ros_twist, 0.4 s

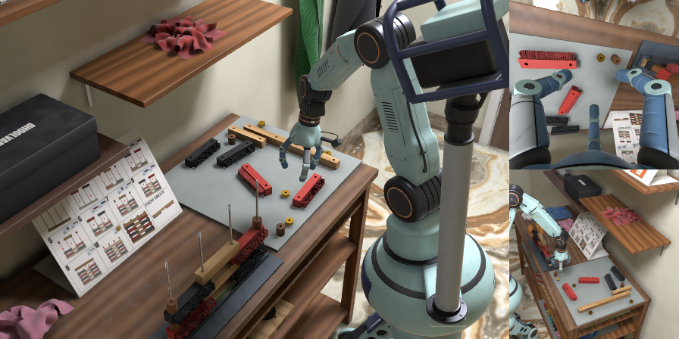R 265 -243 189, 11 14 -98, 75 64 18, 74, tips 0 -45 147, 39 22 147, -39 23 147. Base. Camera 220 1181 1289, 10 -78 -61, -99 -12 -1

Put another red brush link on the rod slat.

twist: {linear: {x: -0.084, y: -0.159, z: -0.181}, angular: {x: -0.23, y: 0.19, z: -0.17}}
gripper: {position: 0.074}
thumb: {thumb_x: 0.000, thumb_y: 0.000, thumb_z: 0.000}
index: {index_x: 0.000, index_y: 0.000, index_z: 0.000}
middle: {middle_x: 0.000, middle_y: 0.000, middle_z: 0.000}
cmd_vel: {linear: {x: 0.000, y: 0.000}, angular: {z: 0.000}}
